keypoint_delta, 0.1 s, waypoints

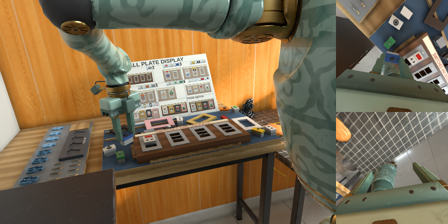R 693 294 825, 0 100 0, 99 0 -12, 110. L -153 292 637, -1 100 0, 64 0 77, 38. Base. Camera 408, -3 34 94, 100 8 0

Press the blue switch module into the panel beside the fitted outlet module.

R501501500 L538502518507499478499499522 B500500500
